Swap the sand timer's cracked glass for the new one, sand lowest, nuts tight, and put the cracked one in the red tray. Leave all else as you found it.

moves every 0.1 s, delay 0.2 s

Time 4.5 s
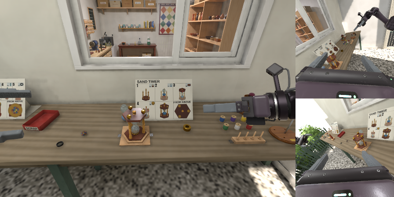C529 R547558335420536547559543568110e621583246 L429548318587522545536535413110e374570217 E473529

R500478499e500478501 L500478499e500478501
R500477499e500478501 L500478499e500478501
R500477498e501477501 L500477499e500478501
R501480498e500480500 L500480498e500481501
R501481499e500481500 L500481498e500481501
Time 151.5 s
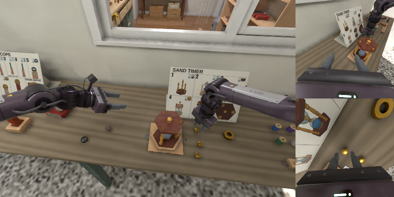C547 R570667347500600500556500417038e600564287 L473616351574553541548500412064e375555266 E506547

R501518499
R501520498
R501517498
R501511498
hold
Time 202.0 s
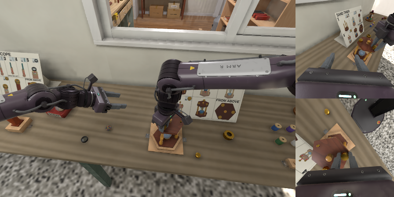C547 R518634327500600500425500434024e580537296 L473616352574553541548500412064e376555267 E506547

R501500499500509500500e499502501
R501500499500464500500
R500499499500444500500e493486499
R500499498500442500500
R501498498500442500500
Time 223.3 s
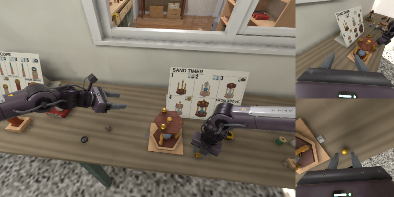C547 R563667312500600500586500449038e611552278 L473616352574553541548500412064e375555266 E506547

R501517499e500519500
R500521498e499523500
R500518499e499521499
R500510499
hold
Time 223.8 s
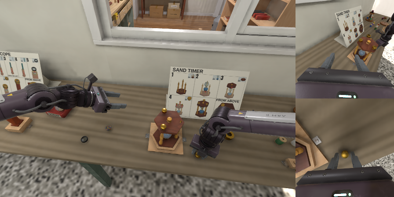C547 R563674312500600500586500449038e611559278 L473616352574553541548500412064e375555266 E506547

hold
R501500499500500500477
R501500499
hold
hold
hold
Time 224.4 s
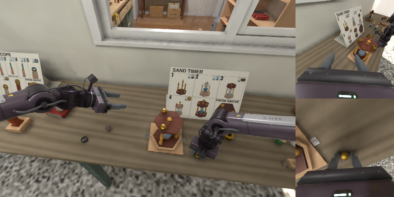C547 R563677312500600500586500449038e611562278 L473616352574553541548500412064e375555267 E506547

hold
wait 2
R500486499
R500472500500498500500
R497461503500488500500
R493458506500475500500
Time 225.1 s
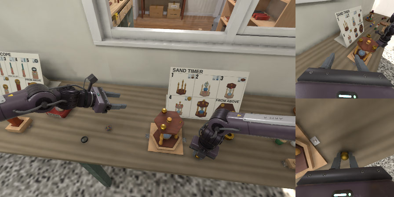C547 R563674312500600500586500449024e612561277 L473616352574553541548500412064e375555266 E506547

R490464509500462500500
R487472511499454500500e486478513
R486476513500450500500
R486476513500449500500
R486475512500450500500
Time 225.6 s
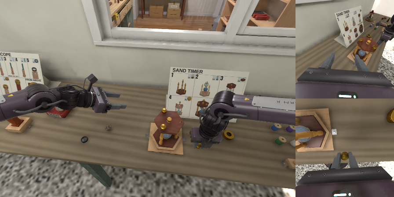C547 R558654317500600500599500511024e609547280 L473616352574553541548500412064e375555267 E506547

R487475512500450500500
R487476512500449500500e484479508
R487476512500449500500e481477508
R487476512500450500500e481476506
R487475512500450500500
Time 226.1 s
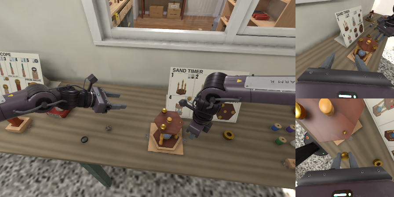C547 R551642324500600500555500583024e603538283 L473616352574553541548500412064e375555266 E506547

R487475512500449500500
R487476512500449501500
R487476512500451501500
R488479511500454500500
R492490508500466500500
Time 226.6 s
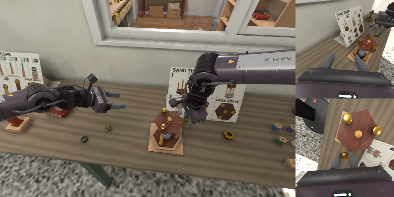C547 R543629331500600500462500593024e593525285 L473616352574553541548500412064e376555266 E506547

R496501504500480500500
R499504501500491500500
R501502500501497500500
R501500499501499500500
hold
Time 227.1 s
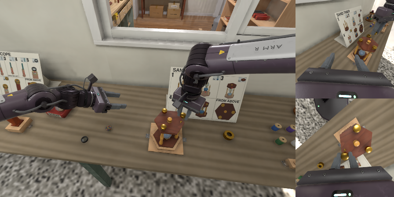C547 R539624335500600500420500560024e587521286 L473616352574553541548500412064e376555266 E506547

hold
hold
hold
hold
hold
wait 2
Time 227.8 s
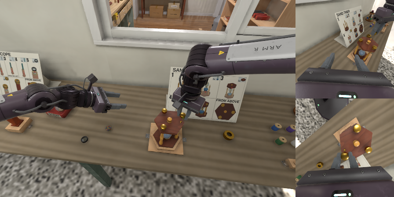C547 R539625335500600500419500559024e587521286 L473616352574553541548500412064e376555266 E506547

R502499498
hold
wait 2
R500508499
R500516499
R501517499
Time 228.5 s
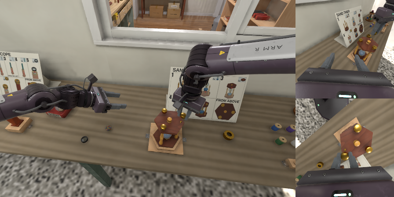C547 R539625335500600500419500559024e587521286 L473616352574553541548500412064e376555266 E506547

R501513499
R501509498
R501506498
hold
hold
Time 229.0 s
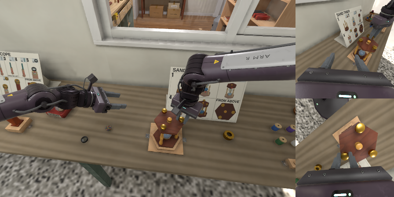C547 R539633335500600500419500559024e586525289 L473616352574553541548500412064e376555266 E506547

hold
hold
R502500498500524500500
R502500498500549500500
R502500498500558500500e506514503
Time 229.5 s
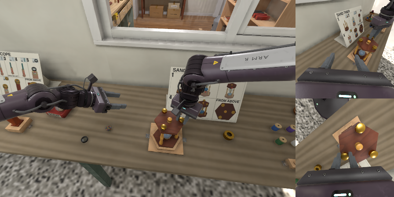C547 R539633335500600500422500563024e586525289 L473616352574553541548500412064e376555266 E506547

R502500498500559500500
R501500498500559500500
R501500498500559500500
R501500498500559500500
R502500498500559500500e503512502
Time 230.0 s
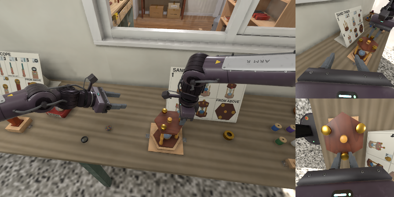C547 R539633335500600500521500598024e591533290 L473616352574553541548500412064e376555266 E506547

R501500498500559500500
R501500498500559500500e499506502
R501500498500559500500e499502501
R501500498500559500500e498500501
R502500498500558500500e497502502
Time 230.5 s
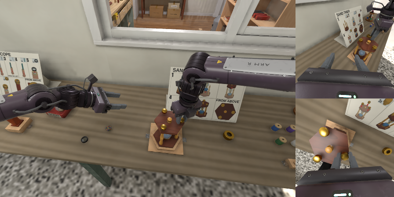C547 R539633335500600500597500523024e593539290 L473616352574553541548500412064e376555266 E506547

R501500498500558500500e496500502
R501500499500559500500e497501502
R502500498500559500500e496500502
R502500498500559500500e498500501
R501500498500559500500e497502502
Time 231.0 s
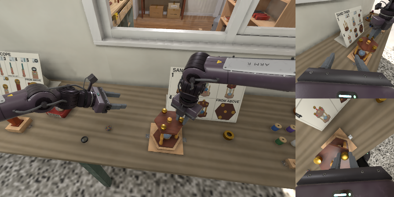C547 R539634335500600500563500423024e593539290 L473616352574553541548500412064e376555266 E506547

R501500499500559500500e497502502
R502500499500559500500e496500502
R502500498500558500500e497502502
R502500498500558500500e499501501
R502500499500559500500e499501501
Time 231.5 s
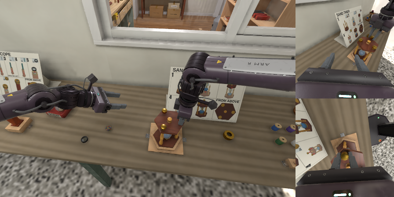C547 R539633335500600500458500409024e593538290 L473616352574553541548500412064e376555266 E506547

R502500499500559500510e498504502
R502500498500559500507e497502502
R502500498500551500500
R501500498500509500500e498499501
R501500498500465500500
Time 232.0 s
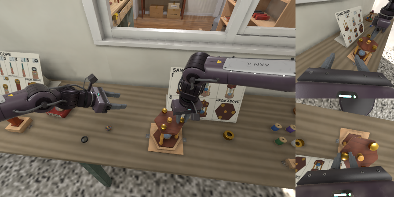C547 R539634335500600500400500497024e593539290 L473616352574553541548500412064e376555266 E506547

R500499499500445500500e492488501
R500499499500441500500
R500499499500441500500
R501499499500441500500
R501500499500441500500
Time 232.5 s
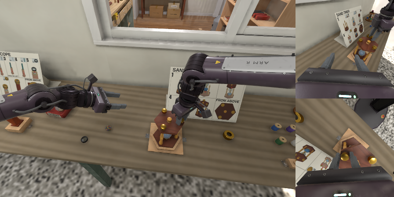C547 R539634335500600500427500432031e591535290 L473616352574553541548500412064e376555266 E506547

R501499499500441500500
R501499499500441501500e489486500
R501499499500442501500e492490500
R501499498501442500500e497499501
R501499498501441500500e499501501
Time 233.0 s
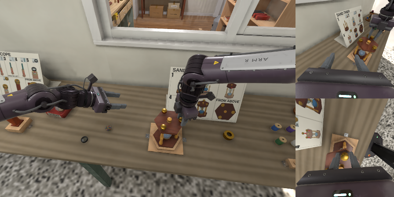C547 R539634335500600499530500405031e588529290 L473616352574553541548500412064e376555266 E506547

R501499499500441500500e498501501
R501500499500441500500e499504502
R501500499500441500500
R501499499500442500500e499501501
R500499499500442500500e500503501
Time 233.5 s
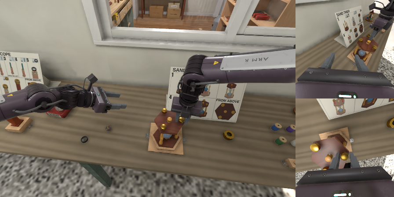C547 R539634335500600500599500486031e587528289 L473616352574553541548500412064e376555266 E506547

R501500499500441501500e499501501
R501499499500441501500e499501501
R501499499500441500500
R501500498500441500500e499501501
R501499498500441500500e503505501
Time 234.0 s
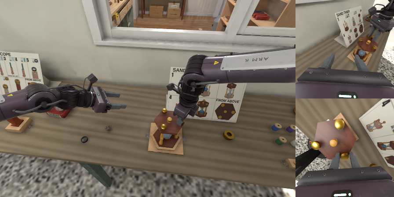C547 R539634335500600500556500583031e587528289 L473616352574553541548500412064e376555266 E506547

R501500498500442500500
R501499499500441500484
R501499499500441500500
R500499499500446500500
R501499498500466500500
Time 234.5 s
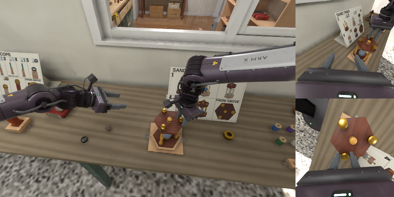C547 R539634335500600500450500586031e586526289 L473616352574553541548500412064e375555266 E506547

hold
R502500499
hold
hold
hold
R501500499500525500500
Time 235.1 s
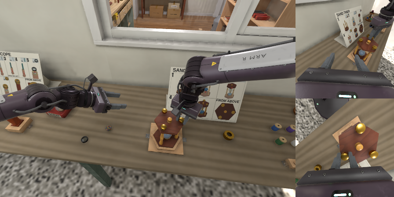C547 R539634335500600500419500559024e583522289 L473616352574553541548500412064e376555266 E506547

R501500499500550500500
R502500499501558501500
R502500498501558501500
R501500499500558500500
R501500499500559500500
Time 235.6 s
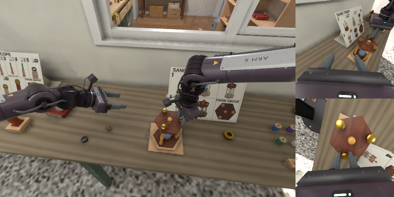C547 R539634335500600500477500597024e587527289 L473616352574553541548500412064e376555266 E506547

R502500498500559500500
R502500498500559500500
R502500498500559500500
R501500498500559500500e502511502
R501500498500559499500
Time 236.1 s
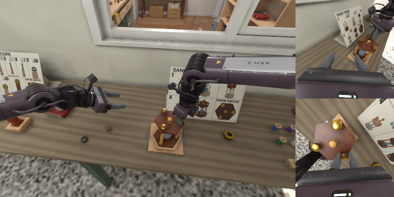C547 R539634335499600500584501554024e593537290 L473616352574553541548500412064e376555266 E506547

R501500498500558499500e498503502
R502500498500558500500e496500502
R502500498500559500500e496500502
R502500498500559500500e497502502
R501500498500559500500e496499502
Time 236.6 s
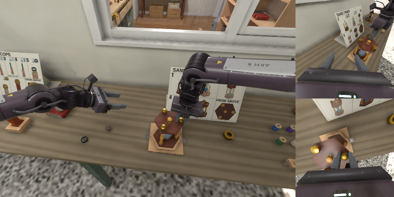C547 R539634335500600500591500458024e593539290 L473616352574553541548500412064e376555266 E506547

R501500498500559500500e497501502
R501500498500558500500e496500502
R501500498500559500500e497502502
R501500498500559500500e496500502
R501500498500559500500e497502502
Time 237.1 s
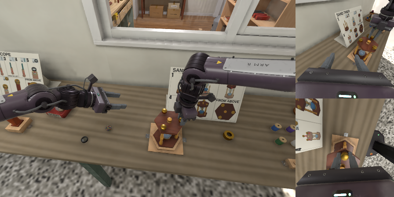C547 R539634335500600500501500400024e593539290 L473616352574553541548500412064e376555266 E506547

R501500498500558500500e498500501
R501500499500559501500e499502501
R501500499500559500510e498499501
R501500499500559500508
R502500499500550501500e501507501
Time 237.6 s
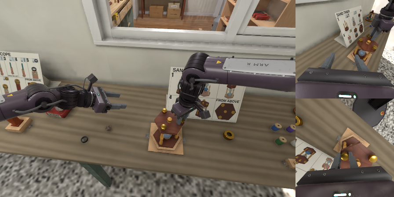C547 R539634335500600500410500456024e593539290 L473616352574553541548500412064e376555266 E506547

R502500499500509501500
R501500498500465500500
R500499499500445500500
R500499499500441500500e493486500
R500499499500441501500
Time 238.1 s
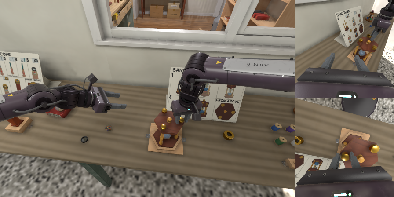C547 R539634335500600500405500470032e592539290 L473616352574553541548500412064e375555266 E506547

R501499499500441500500
R501499498501441500500e492487500
R501499498501441500500
R501499499500441500500
R501500499500442500500e493495501
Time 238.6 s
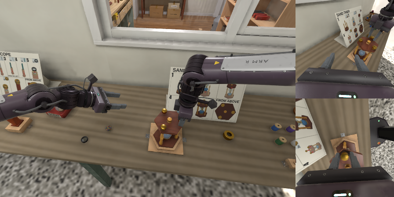C547 R539634335500600500486500401032e589532290 L473616352574553541548500412064e376555266 E506547

R501499499500442500500e496499501
R501499499500441500500e498500501
R501499499500441501500e500502501
R501500499500442500500e499502501
R501500499501442500500e498501501
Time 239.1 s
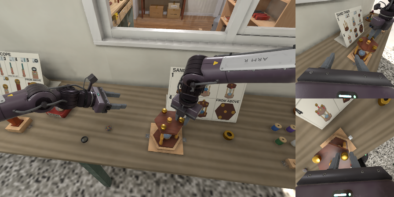C547 R539634335500600500583500444032e587528290 L473616352574553541548500412064e376555266 E506547

R501499499500441500500e499501501
R501499498500441500500
R500500498500441500500e499501501
R501499499500441500500e501503501
R502500499500442500500e499502501
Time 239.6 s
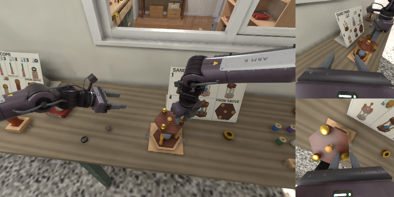C547 R539634335500600500586500550032e587527289 L473616352574553541548500412064e376555266 E506547

R501499499500442500500e499502501
R500499498500441500500
R501499499500441500500e499501501
R501499499500441500483
R501500498500441500500
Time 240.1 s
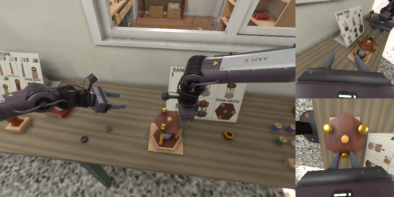C547 R539634335500600500492500600032e587527289 L473616352574553541548500412064e376555266 E506547

R501499499500445500500
R501500498500466500500
R501500498500489500500
R501500498
hold
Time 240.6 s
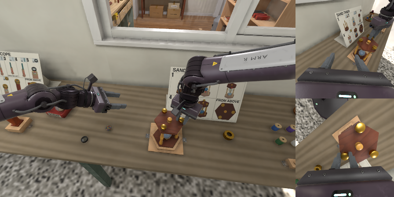C547 R539634335500600500419500559024e585523289 L473616352574553541548500412064e376555266 E506547

hold
hold
R501500498500525500500
R501500498500550500500
R501500498500558501500
R501500498500559501500
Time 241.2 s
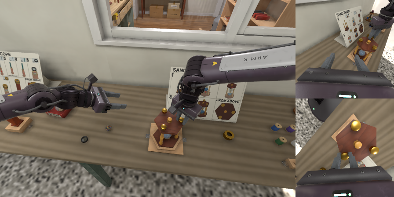C547 R539634335500600500437500578024e585524289 L473616352574553541548500412064e376555266 E506547

R501500498500559500500
R501500498500559500500
R501500498500559501500e505513502
R501500499500559500500
R501500499500558500500
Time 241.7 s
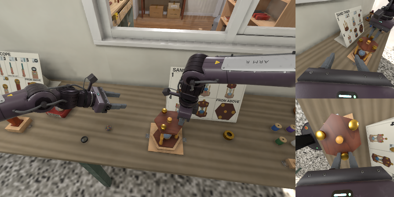C547 R539634335500600500543500590024e590533290 L473616352574553541548500412064e376555266 E506547

R501500499500559500500
R501500499500559500500e501506501
R501500499501559500500e499501501
R501500499500559500500e498499501
R502500499500558500500e499502501
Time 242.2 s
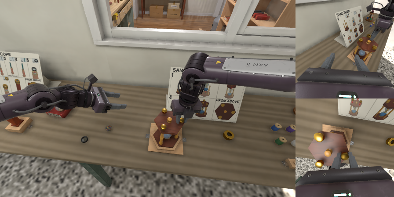C547 R539634335500600500600500501024e593539290 L473616352574553541548500412064e376555266 E506547

R502500499500558500500e498500501
R502500499500559500500e499502501
R502500499500559500500e498500501
R502500499500559500500e498501501
R502500498500559500500e497499501
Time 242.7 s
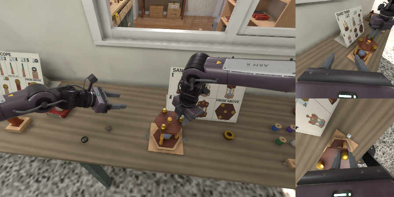C547 R539634335500600500545500411024e593539290 L473616352574553541548500412064e376555267 E506547

R502500498500559500500e499502501
R502500498500559500500e497501502
R502500498500559500500e497501502
R502500498500558500500e497498501
R502500498500559500510
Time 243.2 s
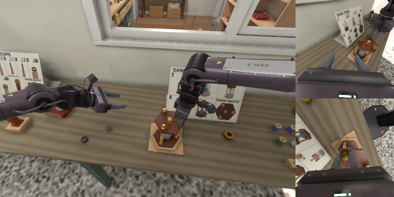C547 R539634335500600500439500421024e593539290 L473616352574553541548500412064e376555266 E506547

R501500498500559500508e500509502
R501500498499550500500
R501500498500509500500
R502500498500465500500e495492501
R501499499500445500500
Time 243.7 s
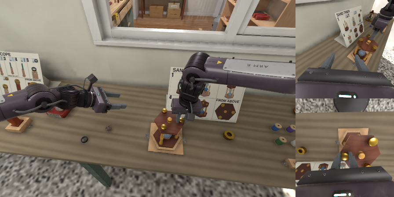C547 R539634335500600500400500506025e594541290 L473616352574553541548500412064e376555266 E506547

R500499499500441500500
R500499499500441500500e491487501
R500499499500441500500
R501499499500441500500
R501499498500441501500e492486499
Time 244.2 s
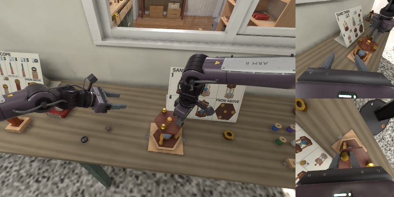C547 R539634335500600500444500417032e591535290 L473616352574553541548500412064e376555266 E506547

R501499498500441501500
R501499499501441500500
R501499499501441500500e496497501
R501500499500442500500e500504502
R501500499500442500500e499504502
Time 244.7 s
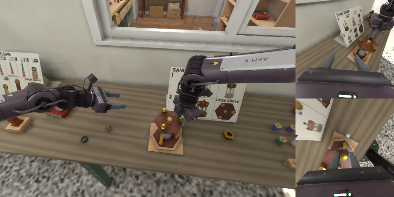C547 R539634335500600500551500414032e587528290 L473616352574553541548500412064e376555266 E506547

R501500499500441500500e498500501
R501499499500441500500e499501501
R500499498500441500500
R501499498500441500500e499501501
R501499499500441501500e502505501
